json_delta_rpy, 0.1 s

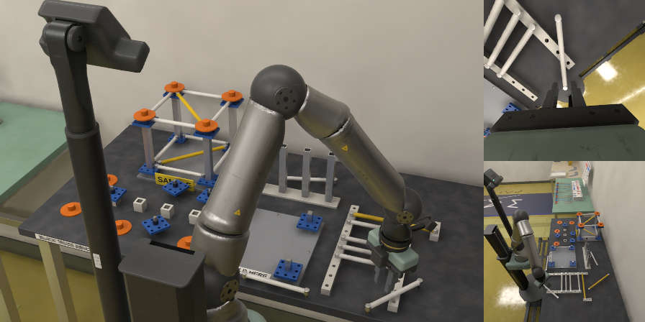R 288 -311 91, 4 6 -100, -64 -77 -7, 24. Base. Camera -717 -370 1032, 78 31 -54, 35 -93 -2

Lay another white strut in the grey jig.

{"arm": {"position": {"x": 0.2, "y": 0.1, "z": -1.6}, "rotation": {"roll": -0.2, "pitch": 0.0, "yaw": -0.1}}}
